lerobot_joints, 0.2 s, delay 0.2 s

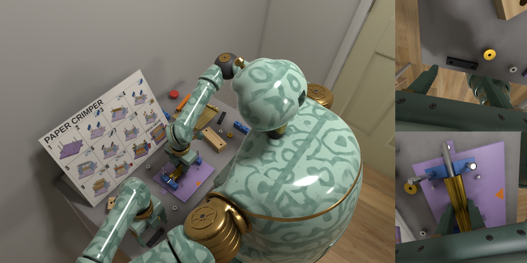R joints 96 9 -108 106 106 -87 35, 377 12 39, 0 0 -100, -100 1 0, 27. L joints 68 66 -80 138 114 -110 -74, 287 255 56, -20 1 -98, -1 -100 0, 87. Torso joints 285. Base. Camera -37 448 996, 39 -50 -78, -78 -62 1
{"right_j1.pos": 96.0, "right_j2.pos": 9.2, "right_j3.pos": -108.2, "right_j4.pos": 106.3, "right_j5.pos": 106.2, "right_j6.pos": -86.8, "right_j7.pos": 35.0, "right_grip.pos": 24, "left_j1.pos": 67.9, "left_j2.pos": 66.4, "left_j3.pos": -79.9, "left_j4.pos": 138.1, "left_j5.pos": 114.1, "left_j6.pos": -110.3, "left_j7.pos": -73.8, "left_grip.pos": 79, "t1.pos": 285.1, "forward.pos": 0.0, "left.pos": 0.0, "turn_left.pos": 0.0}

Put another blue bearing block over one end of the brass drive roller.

{"right_j1.pos": 96.7, "right_j2.pos": 9.2, "right_j3.pos": -107.9, "right_j4.pos": 106.7, "right_j5.pos": 106.9, "right_j6.pos": -87.0, "right_j7.pos": 35.1, "right_grip.pos": 33, "left_j1.pos": 67.9, "left_j2.pos": 66.4, "left_j3.pos": -79.9, "left_j4.pos": 138.1, "left_j5.pos": 114.1, "left_j6.pos": -110.3, "left_j7.pos": -73.8, "left_grip.pos": 79, "t1.pos": 285.1, "forward.pos": 0.1, "left.pos": 0.1, "turn_left.pos": 0.0}
